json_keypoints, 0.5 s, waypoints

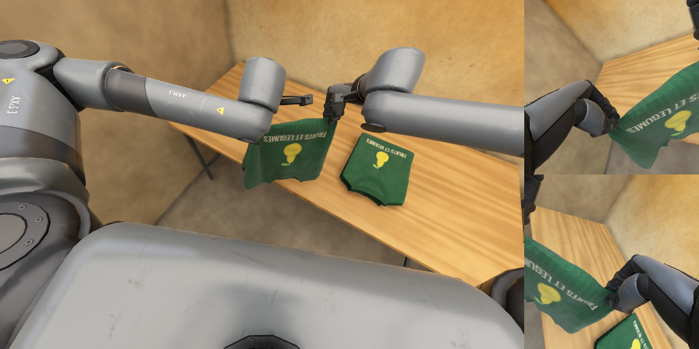R 542 -129 405, -1 0 -100, 96 29 -1, 2, tips 14 35 124, 24 53 126, 6 55 126, -12 46 120. L 486 68 407, 0 0 -100, -95 -30 0, 0, tips 14 -39 123, 24 -50 125, 6 -52 125, -13 -47 121. Base. Head 9 62. Camera 114 10 793, 46 7 -88, 16 -99 0
{"right": {"points": [542.8, -129.0, 525.3, 531.2, -131.9, 405.3, 552.2, -125.4, 405.2], "thumb": [14.2, 35.5, 123.6], "index": [24.0, 53.0, 125.7], "middle": [5.6, 55.0, 125.6], "ring": [-12.5, 46.0, 120.1]}, "left": {"points": [486.7, 67.5, 526.8, 476.6, 64.8, 406.8, 495.6, 70.9, 406.8], "thumb": [13.9, -38.8, 123.4], "index": [23.7, -49.9, 124.8], "middle": [5.6, -52.5, 125.3], "ring": [-12.6, -47.3, 120.6]}, "base": [0.0, 0.0, 0.000], "head": [0.156, 1.083]}

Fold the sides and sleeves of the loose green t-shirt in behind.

{"right": {"points": [529.4, -122.8, 522.9, 518.6, -123.8, 403.0, 538.3, -120.4, 402.8], "thumb": [22.6, 76.8, 101.8], "index": [22.0, 25.0, 111.7], "middle": [5.6, 41.9, 118.3], "ring": [-11.9, 42.6, 118.2]}, "left": {"points": [499.7, 80.4, 524.2, 489.1, 79.2, 404.3, 508.8, 82.8, 404.2], "thumb": [22.4, -77.7, 101.4], "index": [21.8, -24.9, 111.4], "middle": [5.6, -39.1, 117.7], "ring": [-12.1, -47.3, 120.6]}, "base": [-0.1, 0.0, 0.001]}
